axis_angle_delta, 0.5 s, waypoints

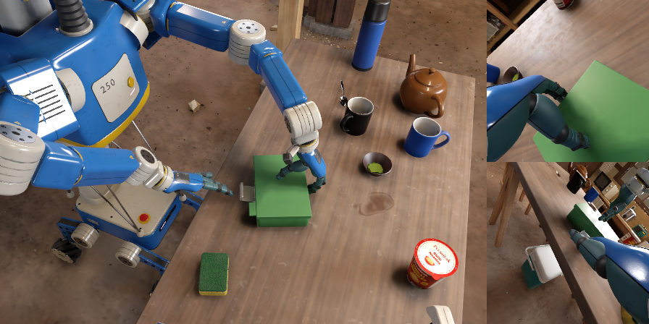R 411 -141 3, 3 2 -100, 84 55 3, 28, tips 56 104 74, 26 141 101, 4 153 102. L 658 -10 54, -42 -11 -90, -87 -23 44, 80, tips 15 1 124, 21 -94 125, 4 -95 125. Base. Camera 786 -665 937, -25 58 -77, 92 39 0

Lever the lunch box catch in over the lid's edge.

right position: -0.1 0.0 0.0; rotation: -0.04 -1.00 -0.02 0.1; gripper: 2.8; thumb: 0.0 0.0 0.0; index: 0.1 0.2 -0.3; middle: 0.0 0.0 0.0
left position: -0.3 -0.2 -0.3; rotation: 0.65 0.29 0.70 0.1; gripper: 8.0; thumb: 0.0 0.0 0.0; index: 0.0 0.0 0.0; middle: 0.0 0.0 0.0
base: 0.0 0.0 0.0
